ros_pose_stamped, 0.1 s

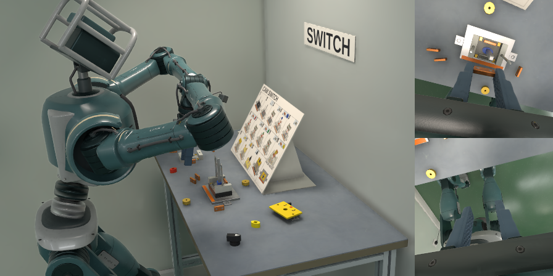R 276 -120 1023, -17 -1 -99, 0 -100 1, 33. L 398 73 976, 17 2 -98, 8 -100 0, 30. Base. Camera 29 -1456 1586, 21 91 -35, 97 -25 -7
right_pose: {position: {x: 0.2763, y: -0.1199, z: 1.0227}, orientation: {x: 0.996, y: 0.000, z: -0.085, w: 0.003}}
right_gripper: {position: 0.0334}
left_pose: {position: {x: 0.3976, y: 0.0728, z: 0.9756}, orientation: {x: -0.995, y: -0.038, z: -0.087, w: 0.005}}
left_gripper: {position: 0.0305}
base: {forward: 0.0000, left: 0.0000, turn_left: 0.000}

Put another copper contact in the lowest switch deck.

right_pose: {position: {x: 0.2764, y: -0.1199, z: 1.0226}, orientation: {x: 0.996, y: 0.000, z: -0.085, w: 0.003}}
left_pose: {position: {x: 0.3934, y: 0.0630, z: 0.9459}, orientation: {x: -0.996, y: -0.007, z: -0.084, w: -0.002}}
left_gripper: {position: 0.0012}
base: {forward: -0.0001, left: 0.0000, turn_left: 0.000}
